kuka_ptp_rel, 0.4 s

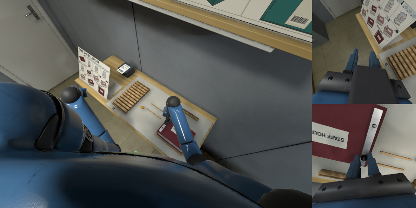R joints -34 12 92 0 -104 30, 438 24 113, 0 0 -100, -7 100 0, 21. L joints 52 1 131 0 -86 -22, 366 584 308, 44 56 -70, 57 -78 -27, 32. Torso joints 797. Base. Head 17 60. Camera 95 20 887, 48 14 -86, 29 -96 0

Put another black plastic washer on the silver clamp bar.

R: PTP_REL {A1 3.57, A2 -3.39, A3 10.61, A4 -0.29, A5 -3.08, A6 -4.10}
R: GRIP(44.1)
L: PTP_REL {A1 -7.27, A2 5.35, A3 -17.33, A4 -0.30, A5 -10.39, A6 -18.56}
SET_base({forward -0.3, left 0.2, turn_left 0.01})
